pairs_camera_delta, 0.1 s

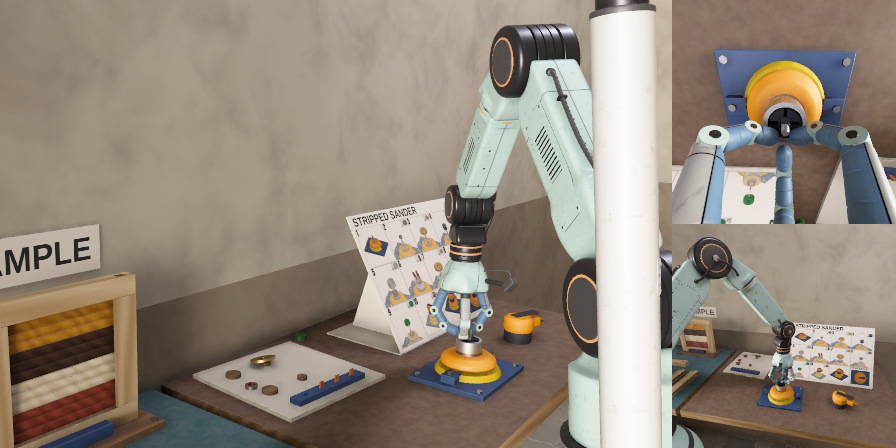R 237 212 1327, -2 99 17, -91 5 -42, 13, tips 0 -15 132, 13 8 133, -11 6 132. Base. Camera 1365, 3 -98 -18

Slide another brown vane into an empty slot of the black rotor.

grip=+4 thumb thumb_x=+0 thumb_y=-1 thumb_z=+0 index index_x=+1 index_y=+1 index_z=+0 middle middle_x=-2 middle_y=+1 middle_z=+1 | base forward=+0 left=+0 turn_left=+0.0
